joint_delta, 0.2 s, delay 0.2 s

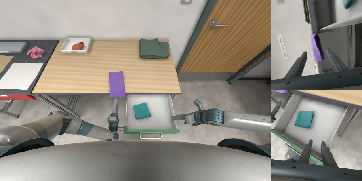R joints 27 72 -84 126 28 -33 57, 342 -276 860, 26 41 -87, 33 -89 -32, 30. L joints 29 24 -117 80 -59 -96 43, 479 153 794, 100 -2 -6, -6 0 -100, 68. Torso joints 901. Base. Head 0 60. Camera 120 -2 1609, 50 0 -87, 0 -100 0

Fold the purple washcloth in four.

L514484508445499528534500 B500500500
